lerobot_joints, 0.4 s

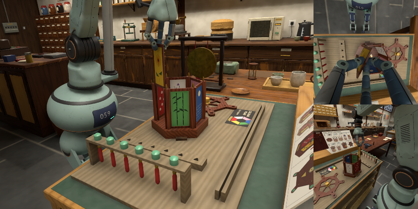R joints 8 11 91 7 87 -70, 393 -27 1134, -29 15 -94, 50 87 -1, 1, tips 0 -11 147, 6 4 146, -5 4 146. Torso joints 272. Base. Camera 802 -658 1212, -53 77 -36, 84 54 -6
{"j1.pos": 8.2, "j2.pos": 11.5, "j3.pos": 91.3, "j4.pos": 7.4, "j5.pos": 87.5, "j6.pos": -69.9, "grip.pos": 0, "thumb_x.pos": 0.0, "thumb_y.pos": -11.1, "thumb_z.pos": 146.8, "index_x.pos": 6.1, "index_y.pos": 4.0, "index_z.pos": 145.8, "middle_x.pos": -5.1, "middle_y.pos": 3.9, "middle_z.pos": 146.2, "t1.pos": 272.4, "forward.pos": 0.0, "left.pos": 0.0, "turn_left.pos": 0.0}

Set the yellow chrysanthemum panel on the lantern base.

{"j1.pos": 8.0, "j2.pos": 13.8, "j3.pos": 96.0, "j4.pos": 7.5, "j5.pos": 80.4, "j6.pos": -70.6, "grip.pos": 0, "thumb_x.pos": 0.0, "thumb_y.pos": 0.6, "thumb_z.pos": 140.1, "index_x.pos": -6.2, "index_y.pos": -3.3, "index_z.pos": 137.4, "middle_x.pos": 7.8, "middle_y.pos": -5.2, "middle_z.pos": 137.0, "t1.pos": 272.4, "forward.pos": 0.0, "left.pos": 0.0, "turn_left.pos": 0.0}
